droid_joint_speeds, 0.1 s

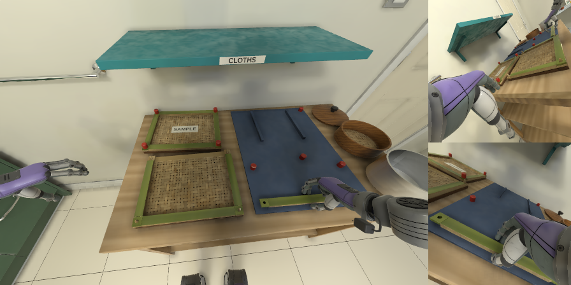R joints 65 104 -97 132 -11 -21 104, 290 -344 28, 3 17 -98, 100 -1 3, 32, tips 15 23 124, 24 70 125, 7 69 125, -10 40 66. L joints 14 40 39 91 94 -89 -69, 378 428 88, 23 -26 -94, -62 71 -34, 92, tips 15 7 125, 21 -100 126, 4 -100 125, -12 -101 122. Torso joints 454. Base. Head -5 50. Camera 153 -7 515, 64 -6 -77, -9 -100 0

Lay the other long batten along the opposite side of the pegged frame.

[0.00, -0.01, 0.00, -0.02, 0.00, 0.00, 0.00, 0.74, 0.000, 0.000, 0.000, 0.000, -0.010, 0.000, 0.000, -0.013, 0.000, 0.000, 0.000, 0.000, 0.00, 0.00, 0.00, 0.00, 0.00, 0.00, 0.00, 0.04, 0.000, 0.000, 0.000, 0.000, 0.000, 0.000, 0.000, 0.000, 0.000, 0.000, 0.000, 0.000, 0.000, 0.000, 0.000, 0.00, 0.00, 0.00]
